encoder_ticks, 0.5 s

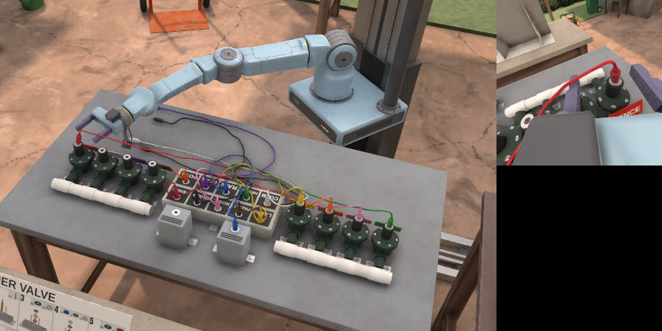R joints 19 88 82 32 -22 9 -68, 960 5 143, 93 34 -11, 35 -94 3, 68. Torso joints 476. Base. Camera 1264 1303 1268, -39 -60 -69, -86 52 3
2263,3054,2983,2414,1803,2152,1277,68,476,0,0,2048

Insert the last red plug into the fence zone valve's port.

2276,3048,2988,2433,1794,2213,1256,68,476,0,0,2048
